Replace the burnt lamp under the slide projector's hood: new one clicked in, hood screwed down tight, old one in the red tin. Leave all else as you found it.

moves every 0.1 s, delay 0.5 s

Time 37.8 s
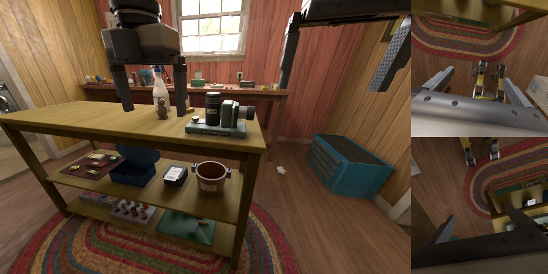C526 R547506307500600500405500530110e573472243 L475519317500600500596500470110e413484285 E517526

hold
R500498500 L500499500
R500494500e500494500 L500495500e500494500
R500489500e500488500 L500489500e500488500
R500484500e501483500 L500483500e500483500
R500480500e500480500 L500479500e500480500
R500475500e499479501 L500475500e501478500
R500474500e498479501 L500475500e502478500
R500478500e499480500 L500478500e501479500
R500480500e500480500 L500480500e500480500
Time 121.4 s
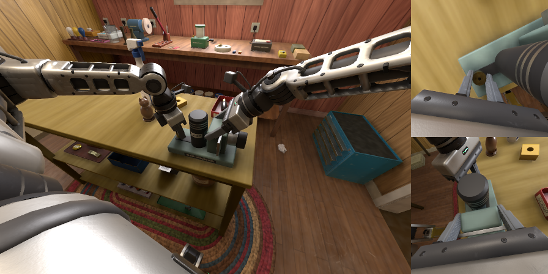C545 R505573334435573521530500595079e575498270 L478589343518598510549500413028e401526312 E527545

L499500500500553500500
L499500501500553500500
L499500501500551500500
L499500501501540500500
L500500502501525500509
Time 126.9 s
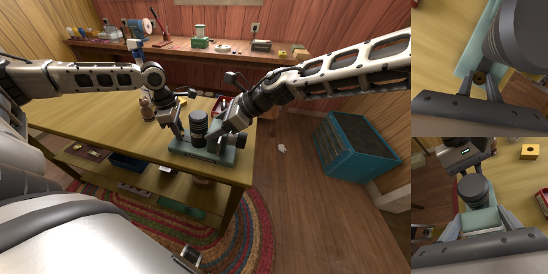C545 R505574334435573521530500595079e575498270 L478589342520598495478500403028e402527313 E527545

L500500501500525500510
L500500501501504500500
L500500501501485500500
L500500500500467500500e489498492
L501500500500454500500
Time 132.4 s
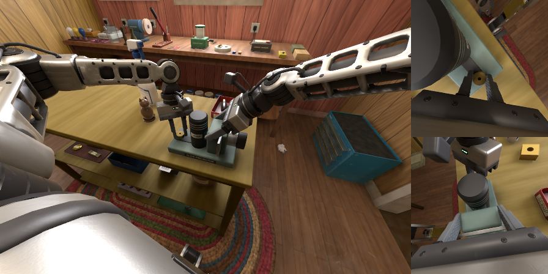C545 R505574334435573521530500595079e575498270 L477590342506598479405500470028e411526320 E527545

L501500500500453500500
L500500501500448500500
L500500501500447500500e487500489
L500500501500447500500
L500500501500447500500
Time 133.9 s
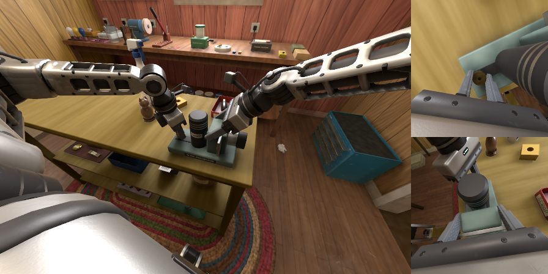C545 R505574334435573521530500595079e575498270 L477589343517598512556500417028e401526312 E527545

L500500500500553500500e512496510
L499500500500553500500
L499500500500553500500
L499500501500551500500
L499500501500540500500
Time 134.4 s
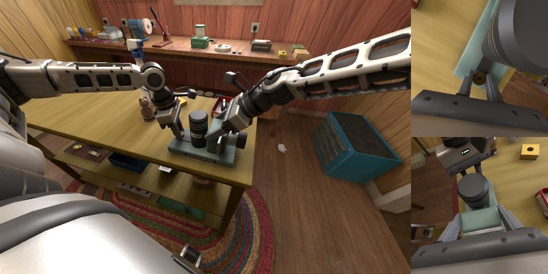C545 R505574334435573521530500595079e575498270 L478589342521598495477500403028e402527313 E527545

L500500501501525500510e509496506
L500500501501504500500
L500500501500485500500
L500500500500467500500
L501500501500454500500
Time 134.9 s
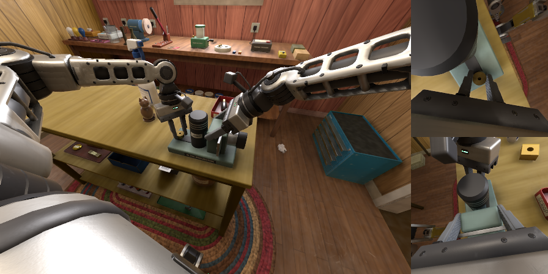C545 R505574334435573521530500595079e575498270 L477590342509598480409500459028e409526319 E527545

L501500501500448500500
L500500501500447500500e486499488
L500500501500447500500
L500500501499446500500
L500500501499446500500
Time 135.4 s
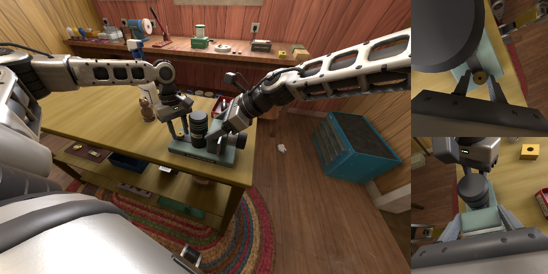C545 R505574334435573521530500595079e575498270 L477590342515598486429500429038e406526317 E527545

L500500500500449500500
L500500500500461500500
L500500501499475500488
L500500500499495500500e502495501
L500500500500515500500
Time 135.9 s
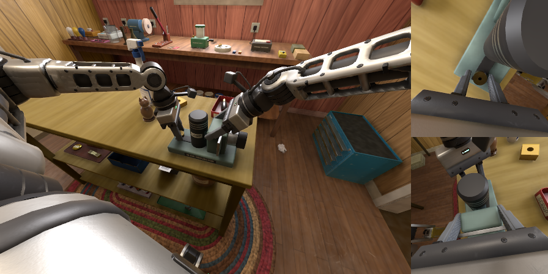C545 R505574334435573521530500595079e575498270 L477589343520598505522500403038e401526312 E527545

L500500500500533500500
L500500500500546500500
L500500500500552500500
L499500500500554500500
L499500500500554500500
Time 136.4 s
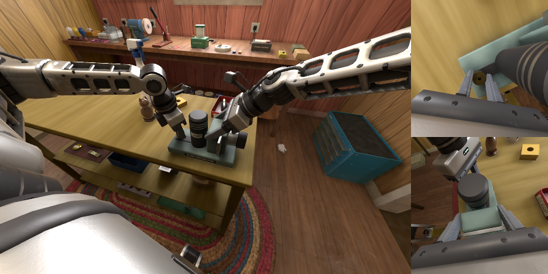C545 R505574334435573521530500595079e575498270 L477589343518598510549500413028e401526312 E527545

L499500500500553500500e512496510
L499500500500553500500
L499500501500551500500
L499500501500540500500
L500500501501525500509
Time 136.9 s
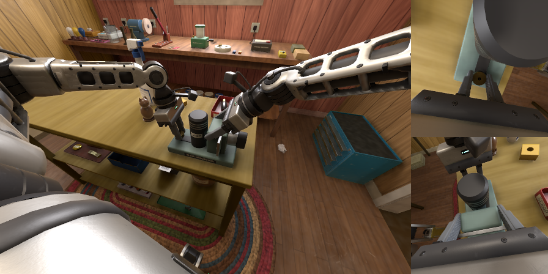C545 R505573334435573521530500595079e575498270 L477589342519598491458500409028e403526314 E527545

L500500502501505500500
L500500501500486500500e496497497
L500500500500467500500
L501500500500453500500
L501500500500448500500
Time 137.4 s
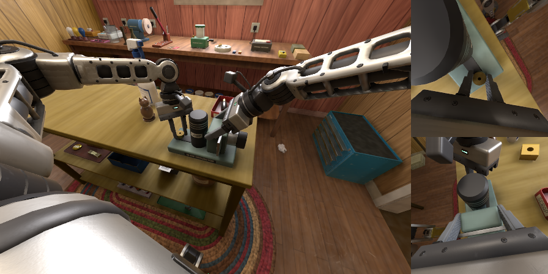C545 R505573334435573521530500595079e575498270 L477589342507598481406500465037e410525319 E527545

L500500501500447500500
L500500501500447500500e488500490
L500500501500447500500
L500500501500447499500
L500501501499449499500
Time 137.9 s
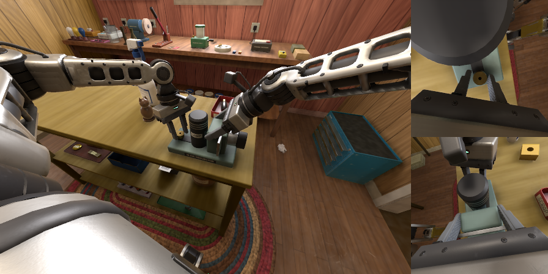C545 R505574334435573521530500595079e575498270 L478589342517598489445500416037e405526315 E527545

L500500501499460500500e502496501
L500500500500475500489
L500500500500495500500
L500501500499515500500
L500501500500534500500
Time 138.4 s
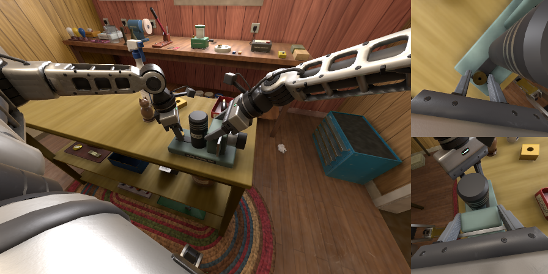C545 R505574334435573521530500595079e575498270 L478590343519598509540500408037e400527312 E527545

L500501499500546500500
L499501499500552500500
L499501500500553500500
L499500500500553500500e512497510
L499500500500553500500
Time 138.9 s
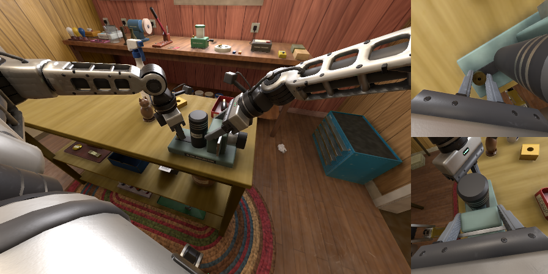C545 R505574334435573521530500595079e575498270 L478590343520598507535500406028e401526312 E527545

L499501501501553500500
L499501501501551500500e515497511
L499500501500540500500
L499500502500526500500
L500500502501513500500
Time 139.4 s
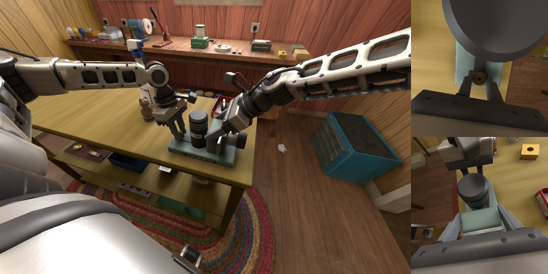C545 R505574334435573521530500595079e575498270 L477590342517598487441500419028e405526316 E527545

hold
hold
L500500502501492500510
L500500502501483500500
L500500501501469500500
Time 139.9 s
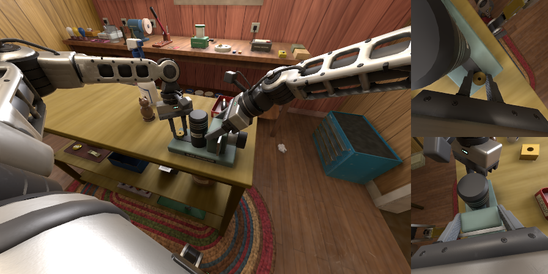C545 R505573334435573521530500595079e575498270 L477589342507598479405500470028e411525320 E527545

L501500501500457500500e488499491
L501500501500451500500
L501500501500450500500
L500501500500450500500
L500500500499451500500
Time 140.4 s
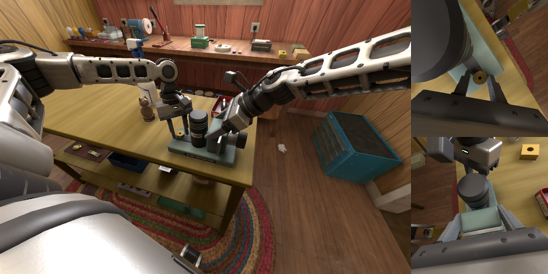C545 R505573334435573521530500595079e575498270 L477589342511598483415500447038e408526318 E527545

L500500501499451500500
L500500502500453500500e498496497
L500500501500464500500
L500500500500478500488
L500501500499496500500
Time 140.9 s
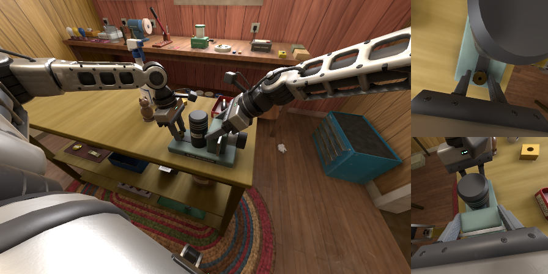C545 R505574334435573521530500595079e575498270 L478590342521598499492500400038e401527313 E527545

L500500500500512500500
L500500500500530500500
L500500500500543500500
L499500500500549500500
L499500500500550500500
